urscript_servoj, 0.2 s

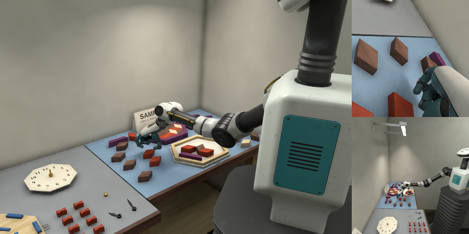R joints 37 28 54 40 -60 -30, 584 -462 37, 0 0 -100, 99 16 0, 29, tips 16 16 107, 16 77 107, 6 43 74, -10 40 66, -21 39 60. Torso joints 446. Base. Camera 30 646 730, 33 -86 -39, -93 -37 2
servoj([0.6387, 0.4912, 0.9392, 0.6918, -1.0514, -0.5179])
rq_move(179)
set_thumb([0.016, 0.016, 0.107])
set_index([0.016, 0.077, 0.107])
set_middle([0.006, 0.043, 0.074])
set_ring([-0.010, 0.040, 0.066])
set_little([-0.021, 0.039, 0.060])
set_torso([0.446])
set_base([0.000, 0.000, 0.0000])

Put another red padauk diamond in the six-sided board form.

servoj([0.6488, 0.4804, 0.8783, 0.6990, -1.0087, -0.5535])
rq_move(181)
set_thumb([0.016, 0.019, 0.107])
set_index([0.017, 0.074, 0.108])
set_middle([0.006, 0.044, 0.074])
set_base([0.000, 0.000, -0.0006])
